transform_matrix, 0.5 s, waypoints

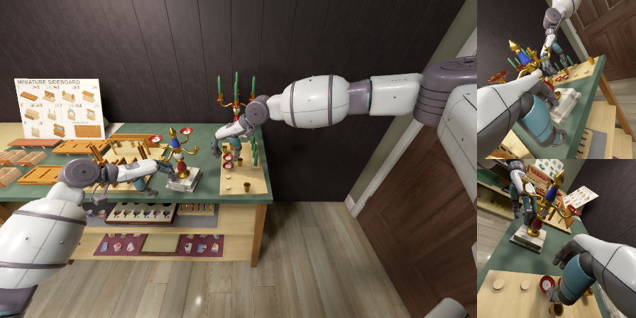R 785 -235 87, 3 3 -100, 72 70 4, 56, tips 21 20 153, 33 96 154, 9 96 155. L 770 40 43, 13 -34 -93, -30 88 -36, 61, tips 22 -17 153, 30 -99 155, 6 -99 154. Base. Head -24 40. Camera 218 -36 558, 71 -32 -64, -41 -91 0
right matrix: -0.699 0.715 0.028 0.785 0.716 0.698 0.029 -0.235 0.001 0.041 -0.999 0.087; gripper: 0.056; thumb: 0.021 0.020 0.153; index: 0.033 0.096 0.154; middle: 0.009 0.096 0.155
left matrix: -0.946 -0.296 0.129 0.770 -0.323 0.884 -0.337 0.040 -0.014 -0.361 -0.933 0.043; gripper: 0.061; thumb: 0.022 -0.017 0.153; index: 0.030 -0.099 0.155; middle: 0.006 -0.099 0.154
base: 0.000 0.000 0.000
head: -0.422 0.690

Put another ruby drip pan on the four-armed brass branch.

right matrix: -0.693 0.721 0.028 0.785 0.721 0.692 0.028 -0.239 0.001 0.040 -0.999 0.034; middle: 0.009 0.097 0.155
left matrix: -0.947 -0.304 0.100 0.769 -0.320 0.897 -0.305 0.041 0.003 -0.320 -0.947 0.026; gripper: 0.046; middle: 0.006 -0.090 0.155
